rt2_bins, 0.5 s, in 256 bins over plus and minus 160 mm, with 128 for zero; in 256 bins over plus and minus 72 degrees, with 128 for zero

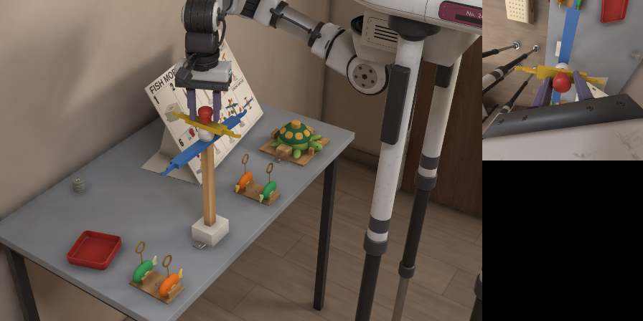R 462 366 344, 1 0 -100, 91 42 1, 40. Base. Camera -285 1292 1040, 47 -67 -57, -82 -57 0

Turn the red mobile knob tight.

0 128 128 128 128 128 235 162 128 128 128
